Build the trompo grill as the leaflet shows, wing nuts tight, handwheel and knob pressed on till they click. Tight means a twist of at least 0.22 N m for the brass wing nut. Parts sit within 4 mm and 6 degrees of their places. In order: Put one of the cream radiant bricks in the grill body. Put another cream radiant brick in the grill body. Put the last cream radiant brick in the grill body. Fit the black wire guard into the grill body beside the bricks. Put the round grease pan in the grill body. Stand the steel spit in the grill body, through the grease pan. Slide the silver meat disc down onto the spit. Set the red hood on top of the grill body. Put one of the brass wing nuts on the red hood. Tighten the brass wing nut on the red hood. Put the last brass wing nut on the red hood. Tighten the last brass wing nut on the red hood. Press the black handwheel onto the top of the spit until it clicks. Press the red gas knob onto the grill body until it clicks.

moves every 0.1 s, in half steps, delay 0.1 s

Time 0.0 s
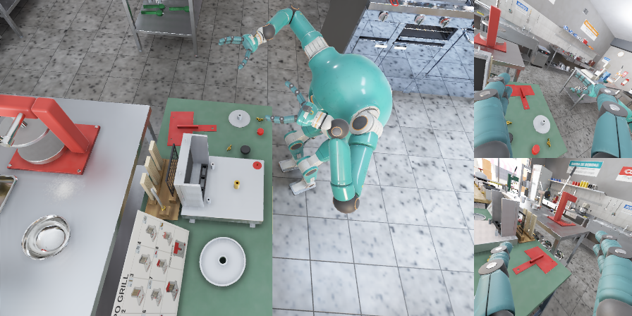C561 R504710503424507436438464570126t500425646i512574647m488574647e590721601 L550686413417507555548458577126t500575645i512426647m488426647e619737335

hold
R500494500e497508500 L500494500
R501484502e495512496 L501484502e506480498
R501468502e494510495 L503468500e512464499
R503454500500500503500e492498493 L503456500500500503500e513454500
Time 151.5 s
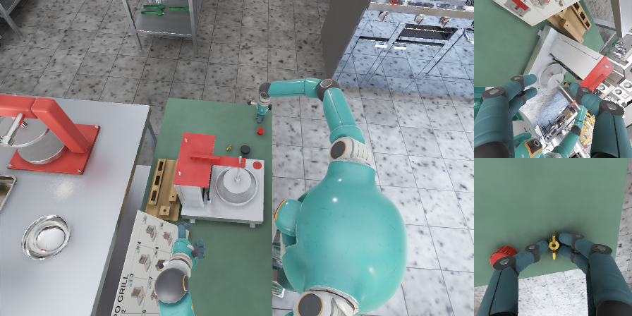C561 R549789472501600505523495597018t500484644i512519646m488518646e602692434 L477708295508577564459444572050t500534646i512467647m488467647e495701197

Rt500489503i500504501m500505501
Rt500498503i500497501m500498501
Rt500502502i500495500m500495500
Rt500503501i500494500
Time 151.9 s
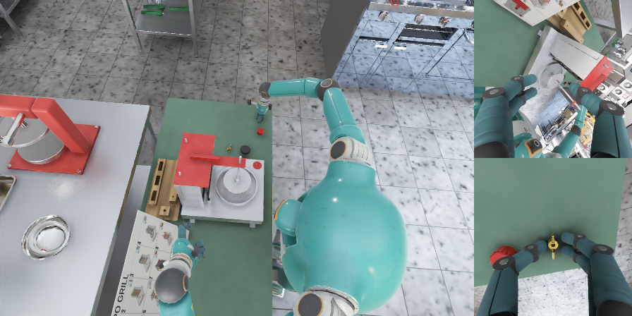C561 R549788471501600505523495597019t500483645i512519647m488520647e602692434 L477708295508577564459444572050t500534646i512467647m488467647e495701197

Rt500504500i500493499m500494499
Rt500504501i500494500m500494500
Rt500504501i500494500m500495500
Rt500504500i500495500m500495500
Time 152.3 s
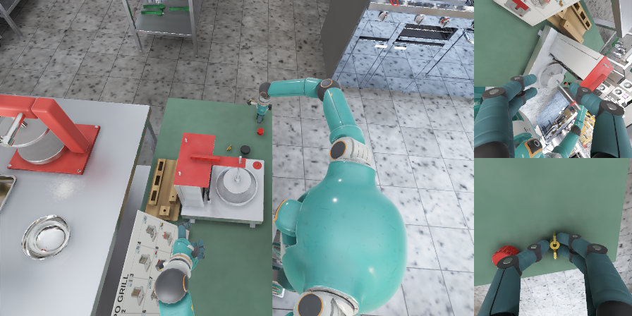C561 R549788471501600504523496597009t500487646i512512647m488513647e602692434 L477708295508577564459444572050t500534646i512467647m488467647e495701197

Rt500499500i500499500m500494500
Rt500505498i500495498m500496498
Rt500514494i500489495m500490496
Rt500523489i500483492m500486493
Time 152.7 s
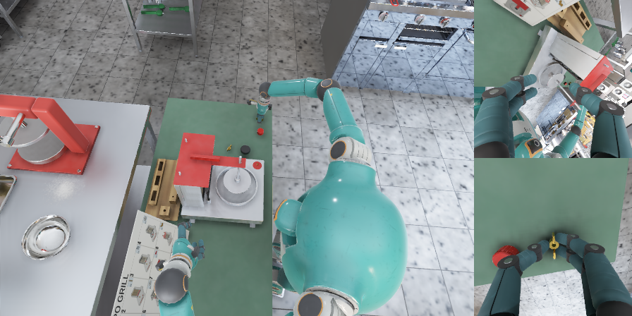C561 R549788471501600504523496597006t500487645i512510647m488510647e602692434 L477708295508577564459444572050t500534646i512467647m488467647e495701197

Rt500524488i500483492m500484493
Rm500484492
Rt500521489
hold
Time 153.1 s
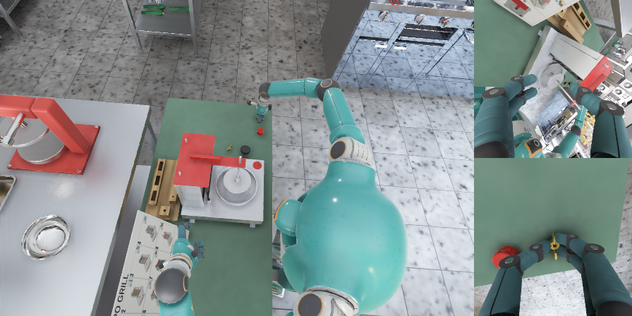C561 R549788471501600504523496597004t500489644i512510646m488510646e602692434 L477708295508577564459444572050t500534646i512467647m488467647e495701197

hold
R490482497500490500500
R475456491500478500500
R448434482500460500500
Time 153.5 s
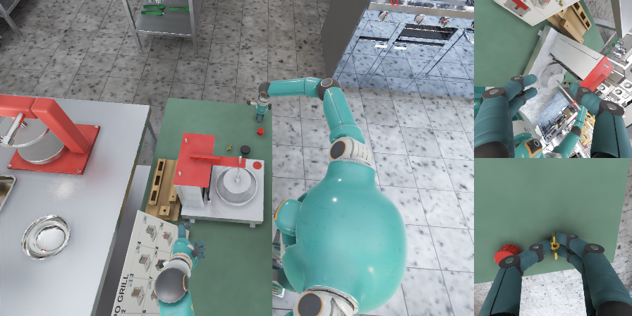C561 R546784470500600504516496599004t500489644i512510646m488511646e602690435 L477707295508577564459444572050t500534646i512467647m488467647e495701198

R429428474500444500500
R416426466500438500500
R412426461500438500500
R415426459501438502500
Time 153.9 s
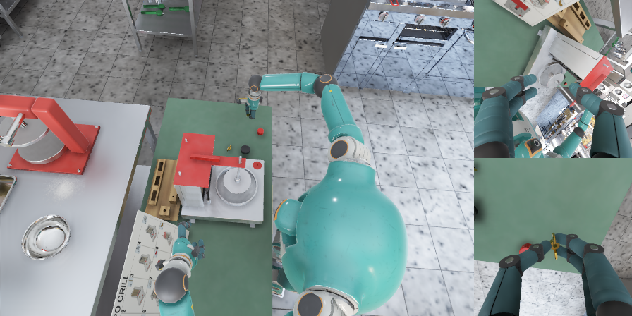C561 R529768463499600504472496596004t500489644i512510646m488511646e596687435 L477707295508577564459444572050t500534646i512467647m488467647e495701197

R416426456501438502500
R419426454500440500500
R418424449500438500500
R423424449500438500500
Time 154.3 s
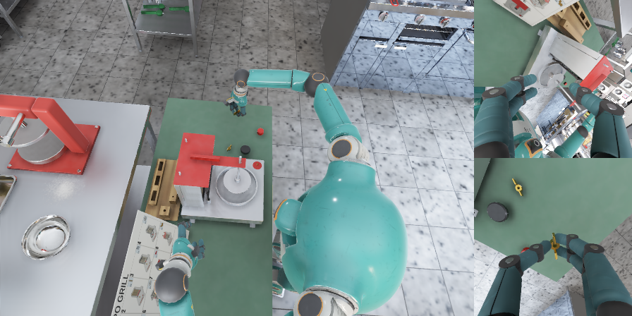C561 R511752452497600503432495573004t500489644i512510646m488511646e585684433 L477707295508577564459444572050t500534646i512467647m488467647e495701197

R426426446500438500500
R430426442500438500500e439478486
R432426438500438500500
R436428436500438500500
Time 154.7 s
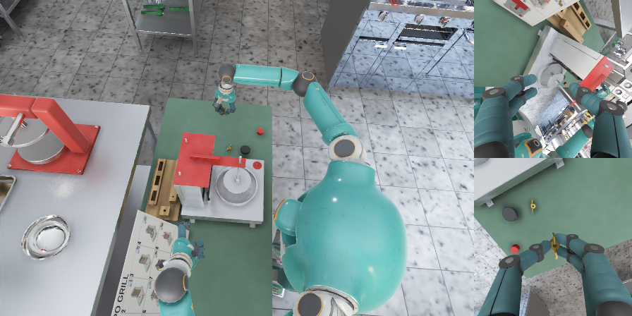C561 R495736439496600501406496534004t500489644i512510646m488511646e571680430 L477708295508577564459444572050t500534646i512467647m488467647e495701198

R437428435500438500500
R441432430500438500500
R444434424501436502500
R447438422501436502500
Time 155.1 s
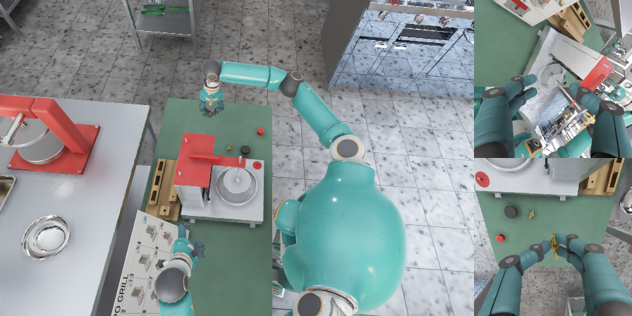C561 R482720424496600500401496488004t500489644i512510646m488511646e558676424 L477707295508577564459444572050t500534646i512467647m488467647e495701198

R449442418500438500500
R451448414500438500500e441470457
R453452410500438500500
R458458406500438500500
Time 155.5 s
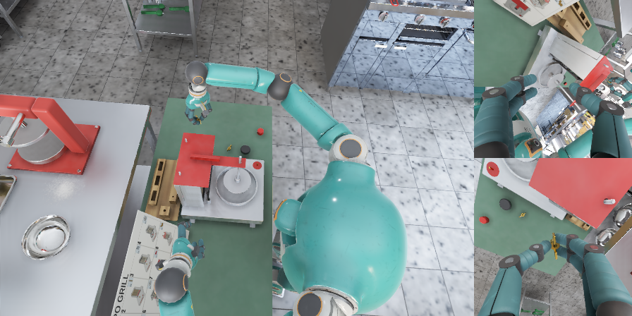C561 R471708405496600498417496444004t500489644i512510646m488511646e545670414 L477707295508577564459444572050t500534646i512467647m488467647e495701198

R462466401500438500500
R465472398498438501500
R467480394498438501500e455480441
R471490391500438500500e459474440
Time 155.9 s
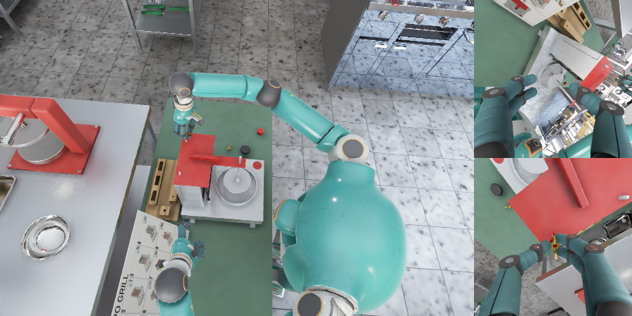C561 R464702382498600496452495412004t500489644i512510646m488511646e534666402 L477707295508577564459444572050t500534646i512467647m488467647e495701197

R477500391500438500500e462480441
R484514397500440500500e466498446
R488516403498446501500e469506450
R493518422498458501500e475510461
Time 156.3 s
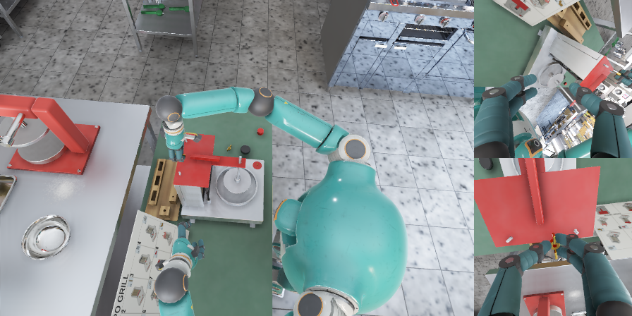C561 R460704359500600496495496400004t500489644i512510646m488511646e527664389 L477707295508577564459444572050t500534646i512467647m488467647e495701197

R497516447500470500500e485508474
R499508473500484500500
hold
hold
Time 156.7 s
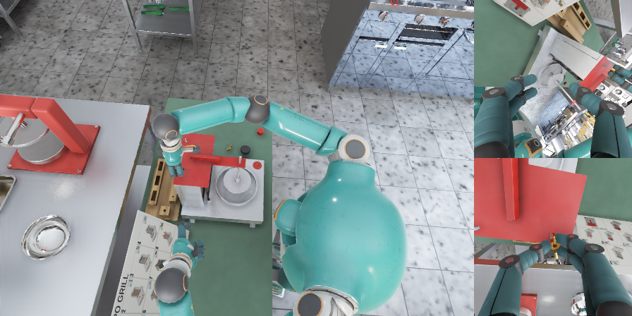C561 R460706352500600496509496401004t500489644i512510646m488511646e525665385 L477707295508577564459444572050t500534646i512467647m488467647e495701197

hold
R500500500500500500500
Rt500520490i500483492m500483492
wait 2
R500510503501500504500
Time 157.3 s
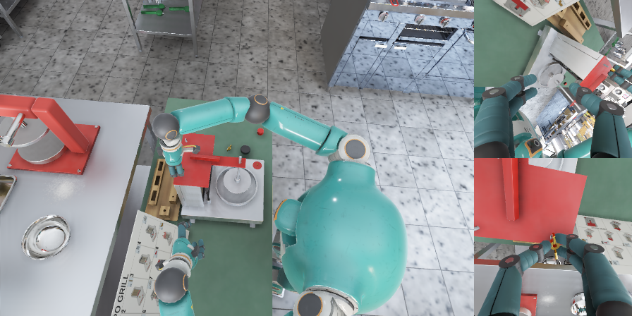C561 R460706352500600496509496401004t500489644i512509646m488511646e525665386 L477707295508577564459444572050t500534646i512467647m488467647e495701197

R499520506502500509500
R499522506
R500518503
R499510498
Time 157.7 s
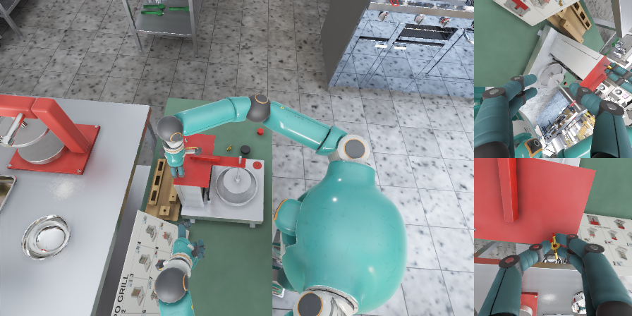C561 R460710353496600496509497401004t500489644i512509646m488511646e526667389 L477707295508577564459444572050t500534646i512467647m488467647e495701197

hold
Rt500518491i500486493m500484492
Rt500515494i500488495m500487494
R498502501t500518491i500485493m500484492
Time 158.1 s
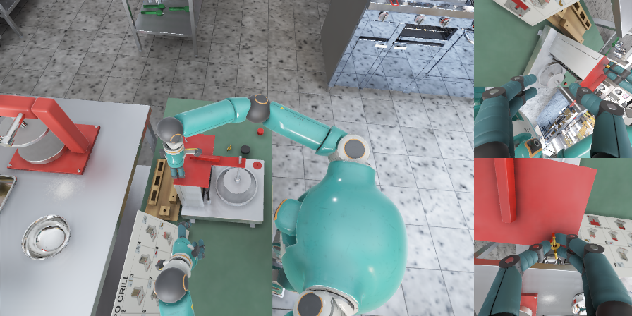C561 R460710353497600496509497401004t500489645i512509646m488511646e526668389 L477708295508577564459444572050t500534646i512467647m488467647e495701197

R498504501t500521489i500483492m500483491
R498508501t500521489
R498508501i500484492
R498506501t500516492i500487494m500487494
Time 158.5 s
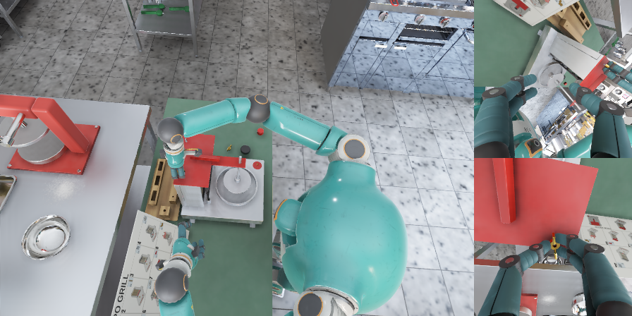C561 R460712353497600496509497401004t500489645i512509646m488510646e526669389 L477707295508577564459444572050t500534646i512467647m488467647e495701197

Rt500505498i500496498m500495498
Rt500499500i500501500m500501500
Rt500498500i500502500m500502500
Rt500497500i500503500m500503500
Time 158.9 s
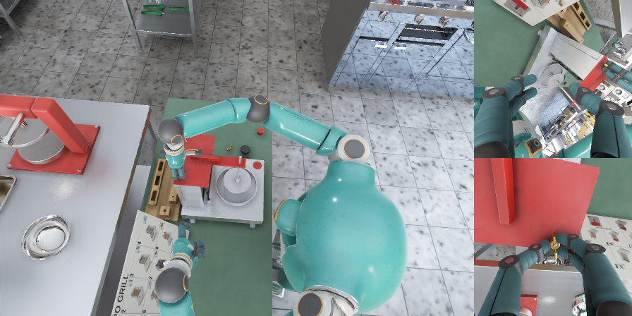C561 R460712353497600496509497401008t500487645i512511646m488512646e526669389 L477707295508577564459444572050t500534646i512467647m488467647e495701197

Rt500496500i500504500m500504500
Rt500488500i500514500m500512500
Ri500515500
Ri500512500m500508500
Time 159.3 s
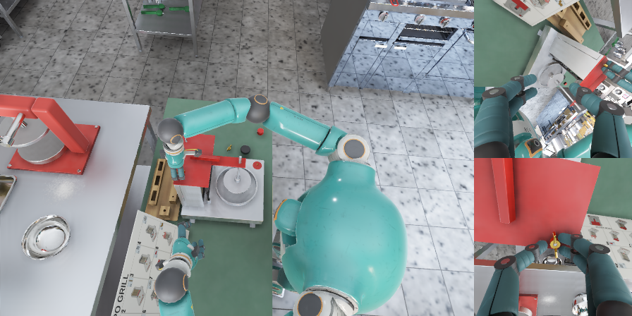C561 R459712353496600496509497400026t500478645i512522646m488521646e526669389 L477707295508577564459444572050t500534646i512467647m488467647e495701197

Ri500504500
R503500498500498500500i500499500
R508500491505492496500
R513498485507488492500
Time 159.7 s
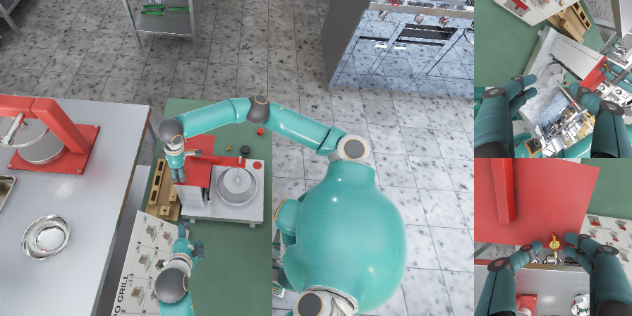C561 R460712352498600498512498401033t500474645i512525646m488524646e526669388 L477707295508577564459444572050t500534646i512467647m488467647e495701197

R523498477506492495500
R528498474
R518500468
R504500462
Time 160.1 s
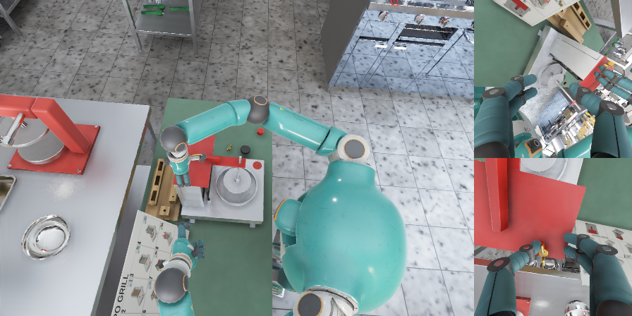C561 R465711347499600500515501401035t500472645i512525646m488524646e525668387 L477707295508577564459444572050t500534646i512467647m488467647e495701197

R485500461t500503500
R468500469
R457500487t500504500
R456502509
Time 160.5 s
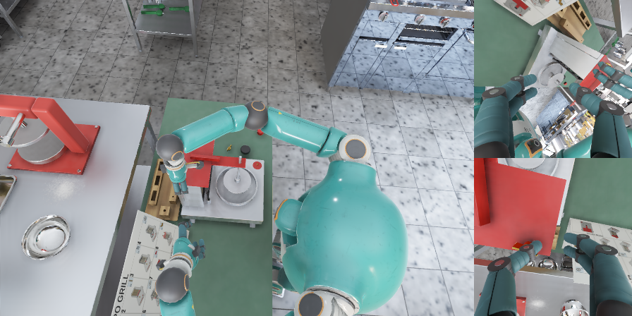C561 R460711341500600500515500401032t500476645i512525646m488524646e522668379 L478707295508577564459444572050t500534646i512467647m488467647e495701197

R466502528
R483500541
R505500542t500497501
R522502536t500496501
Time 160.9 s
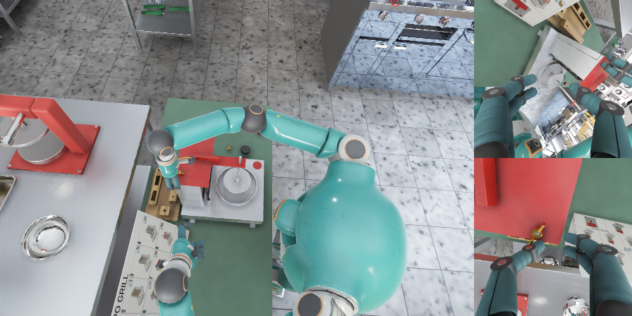C561 R456711347500600500515500401029t500478645i512525646m488524646e522667380 L477707295508577564459444572050t500534646i512467647m488467647e495701197

R536502520t500495501e519500548
R541500501t500495501
R537500482
R524500466t500499500
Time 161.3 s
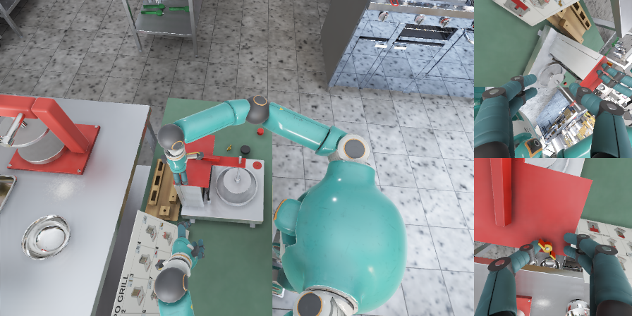C561 R464712349499600500515500401036t500471646i512525646m488524646e526668388 L477707295508577564459444572050t500534646i512467647m488467647e495701197

R504500459
R487500460t500503499
R471500472t500505499
R455500487t500506499
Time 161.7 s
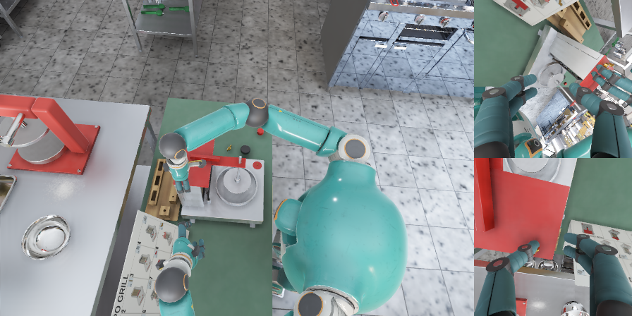C561 R464712342501600500514500401035t500472646i512525646m488524646e523668382 L478707295508577564459444572050t500534646i512467647m488467647e495701198

R450500508498498501500t500504499
R464502528
R485500539t500498500
R505500542
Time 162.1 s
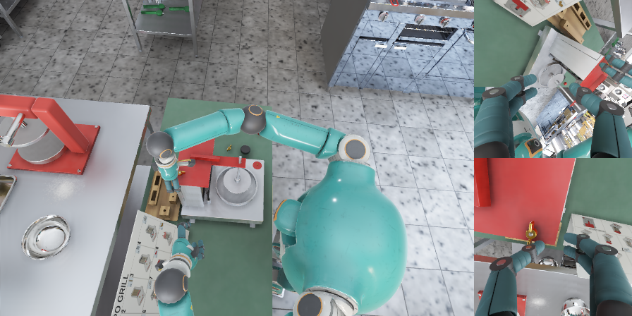C561 R456711345500600500515500401029t500478644i512525646m488524646e522667378 L477708295508577564459444572050t500534646i512467647m488467647e495701197

R524500535t500496501
R537502522t500495501
R541500501t500495501
R537500482t500497501
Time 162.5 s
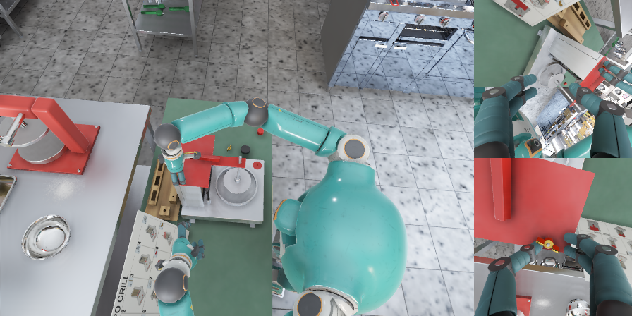C561 R462712350500600500515500401034t500473645i512525646m488524646e525668387 L477708295508577564459444572050t500534646i512467647m488467647e495701197

R522500466
R504500459e490492480
R485500461t500503500
R470500470t500505499
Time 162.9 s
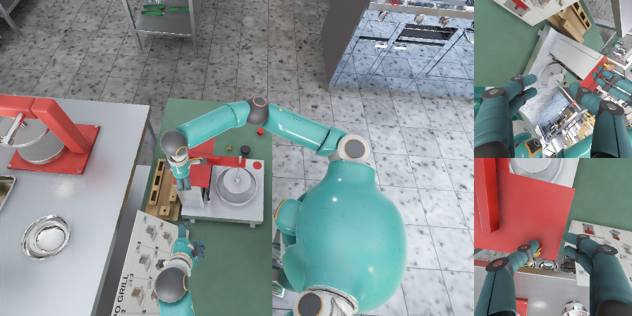C561 R464712343501600500515500401037t500470646i512525646m488524646e524668384 L477708295508577564459444572050t500534646i512467647m488467647e495701198

R456500489t500505499
R450500508t500503499
R465502527
R485502539
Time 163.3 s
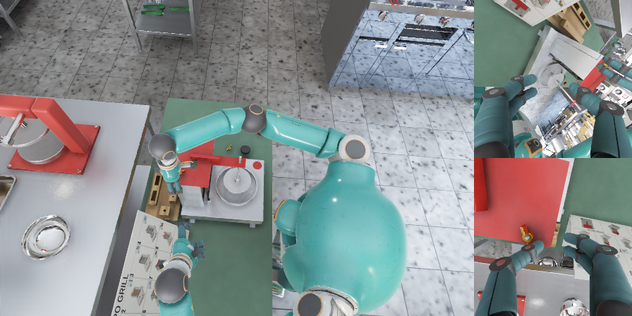C561 R456711343500600500515500401030t500478645i512525646m488524646e521667377 L477708295508577564459444572050t500534646i512467647m488467647e495701197

R506500541t500497501
R522500536t500496501
R536502520t500495501
R541500504
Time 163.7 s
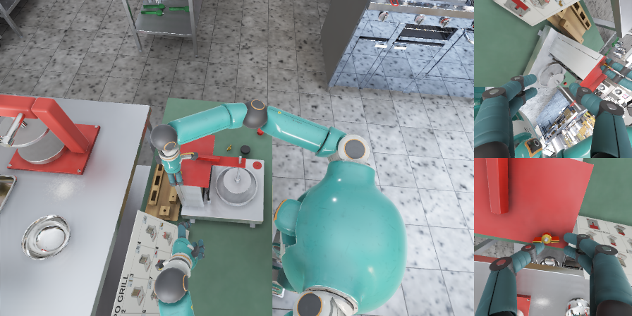C561 R460712350500600500515500401032t500475645i512525646m488524646e524668385 L477708295508577564459444572050t500534646i512467647m488467647e495701197

R529500498t500497501
hold
hold
Rt500502500
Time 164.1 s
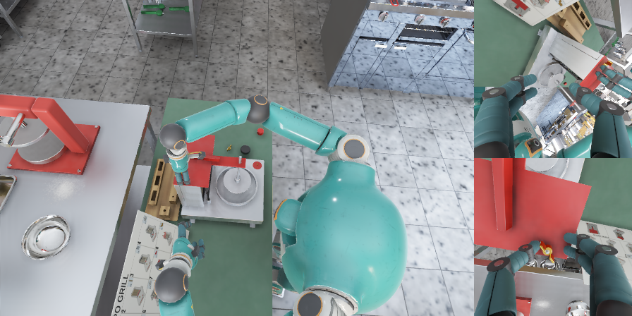C561 R463712350500600500515500401036t500471646i512525646m488524646e526668388 L477707295508577564459444572050t500534646i512467647m488467647e495701197

R502500496
R508500484t500503499
R512500470t500504499
R504500462t500505499
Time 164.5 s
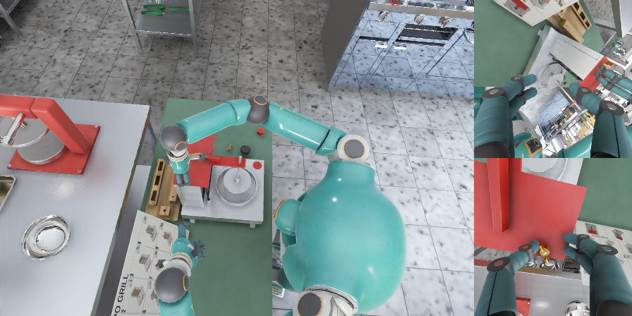C561 R465712347500600500515500401036t500471646i512525646m488524646e525669388 L477708295508577564459444572050t500534646i512467647m488467647e495701198

R492500463
R477500470t500506499
R465500481
R459500499
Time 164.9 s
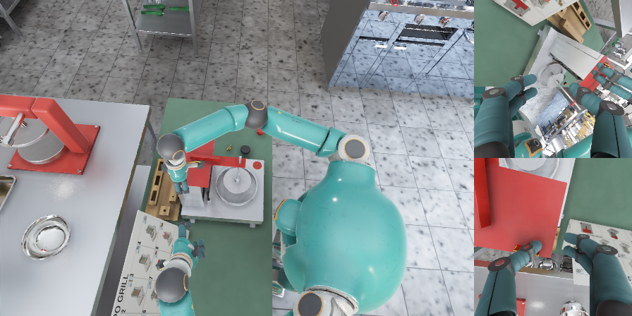C561 R461711341500600500515500401031t500476645i512525646m488524646e522668380 L477707295508577564459444572050t500534646i512467647m488467647e495701197

R462500516
R475500530t500499500
R488500537t500497500
R505502539e510496530
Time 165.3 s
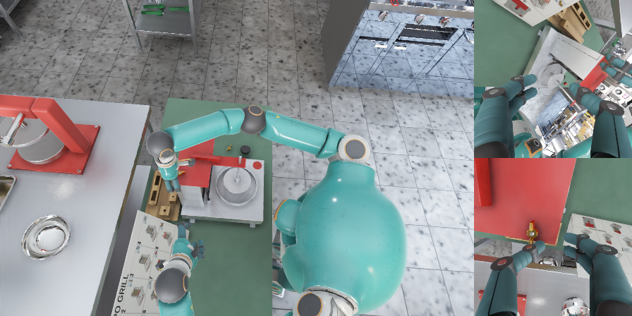C561 R456711345500600500515500401028t500479644i512525646m488524646e522667378 L477707295508577564459444572050t500534646i512467647m488467647e495701197

R520502533t500495501
R533500520t500494501
R538500506t500494501
R534500489t500495501
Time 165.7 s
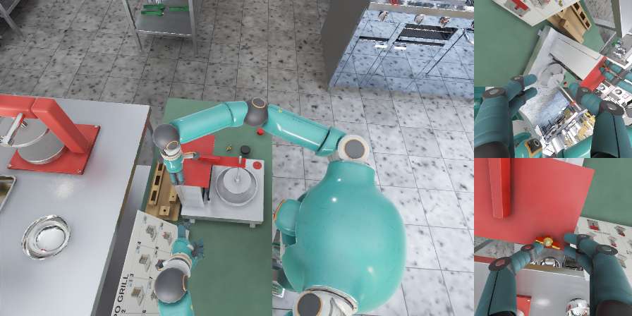C561 R461711350500600500515500401034t500474645i512525646m488524646e525668386 L477708295508577564459444572050t500534646i512467647m488467647e495701197

R529500478
R517500482
R507500492t500503500
R499500506t500505500
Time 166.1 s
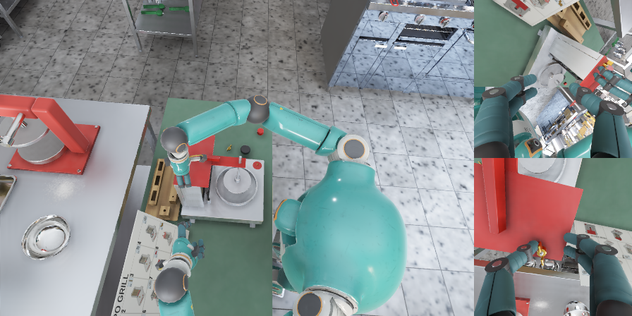C561 R465712347500600500515500401038t500469646i512525646m488524646e525668388 L477708295508577564459444572050t500534646i512467647m488467647e495701197

R494500515500504500500t500506499
R478506524494528499500t500506499
R465510527490548500500t500506499i500496500m500496500
R475508517493536500500t500505498i500497499m500497499
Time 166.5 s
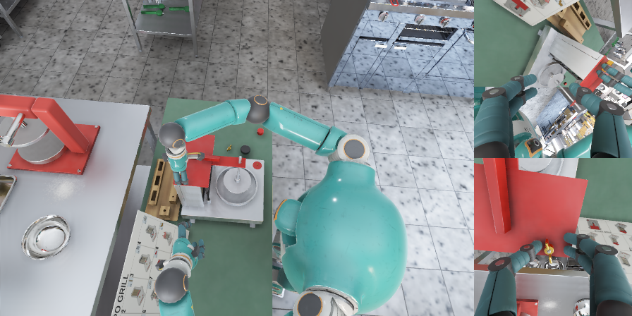C561 R461713352500600496497496400031t500476645i512524646m488524646e525669388 L477707295508577564459444572050t500534646i512467647m488467647e495701197

R492504506497514500500t500516494i500487496m500487496
R498502501t500526488i500479492m500479492
Rt500525488i500479492m500479492
Rt500489505i500507503m500506503
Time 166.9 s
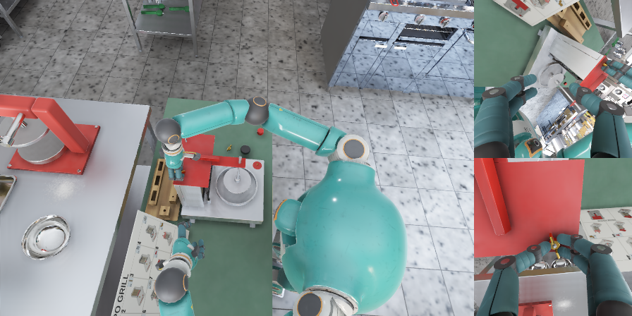C561 R460713353500600495490495401004t500491640i512510642m488514644e525670388 L477707295508577564459444572050t500534646i512467647m488467647e495701197

R499500498t500494505i500505504m500501502
Rt500492505i500505503
R498508501500500500500t500498502i500499501m500498500
hold
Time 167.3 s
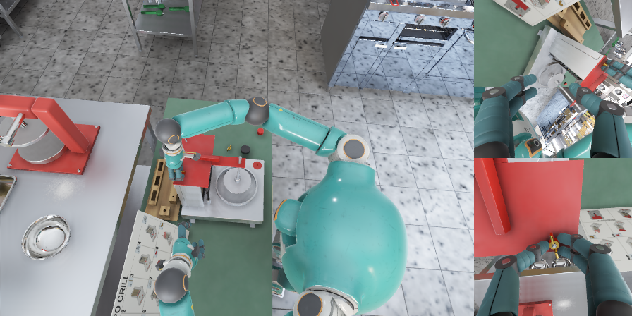C561 R460713353500600495490495401012t500486643i512514645m488515645e525670388 L477708295508577564459444572050t500534646i512467647m488467647e495701197

Rt500502500i500498500m500498500
Rt500503499i500497499m500497499
Rt500505499i500497499m500496499
R500500500500506500500t500506499i500496499m500496499
R500500500500532500500t500506498i500496499m500495499
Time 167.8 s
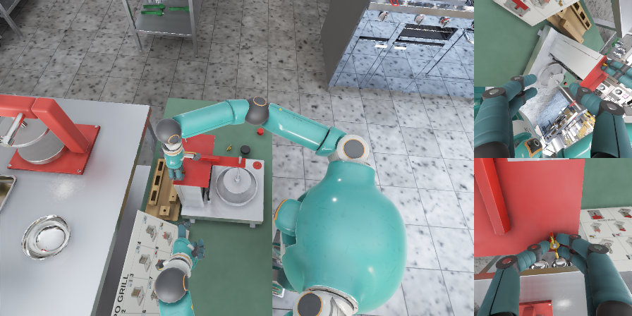C561 R460713353499600495489495401008t500487644i512512645m488514645e525670388 L477707295508577564459444572050t500534646i512467647m488467647e495701197

R502500499500560500500t500507497i500495498m500494498
R502500499500574500500t500508497i500494498m500491497e506496508
R502500499500576500500t500509497m500490497
R502500499500576500500t500510496
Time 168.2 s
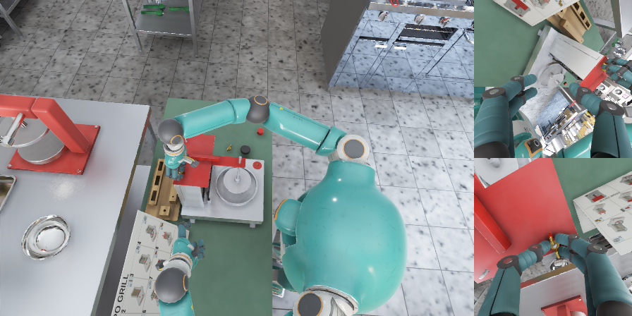C561 R460713352497600496443495418007t500488644i512511645m488514646e526669389 L477707295508577564459444572050t500534646i512467647m488467647e495701197

R500500497500578500500t500511495i500494498m500490496
R500500497500578500500t500512495i500493498m500488495
R499500498500576500500t500513494m500487495
R500500500500576500500t500514494m500486495e500494500
